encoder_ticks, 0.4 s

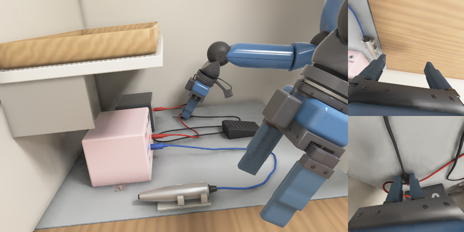R joints 4 7 91 -4 -67 8, 596 -264 19, 51 -10 -85, 20 98 0, 21. L joints 17 2 117 9 -88 -15, 530 320 124, 53 0 -85, 0 100 0, 94. Torso joints 690. Camera 626 612 336, 1 -94 -35, -99 2 -10
2089,2130,3087,1998,1284,2142,21,2246,2073,3374,2151,1048,1872,94,690

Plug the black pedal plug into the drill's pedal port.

2086,2119,3103,1996,1279,2144,0,2246,2073,3374,2151,1048,1872,94,690
